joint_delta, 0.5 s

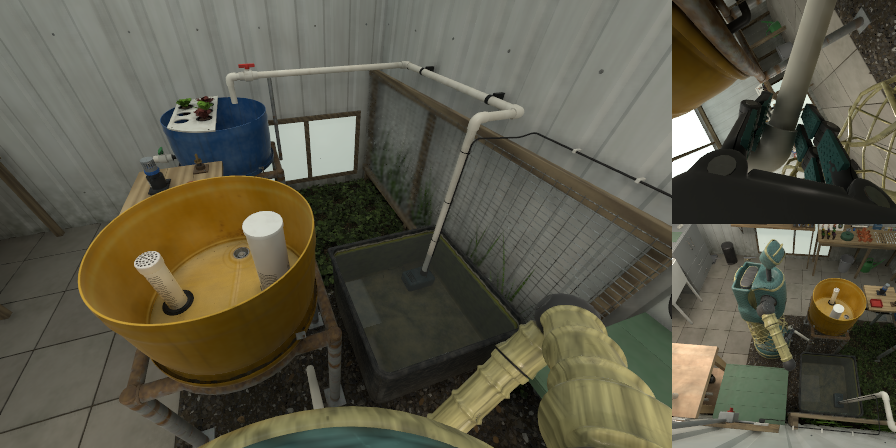R joints 54 45 41 115 73 -46 -87, 288 -22 579, 24 96 -13, -70 8 -71, 41. Torso joints 640. Base. Head -9 41. Camera 134 -13 1496, 74 -11 -66, -15 -99 0

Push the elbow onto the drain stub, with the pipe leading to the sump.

R430451627422635471231489 B500500500 E500500
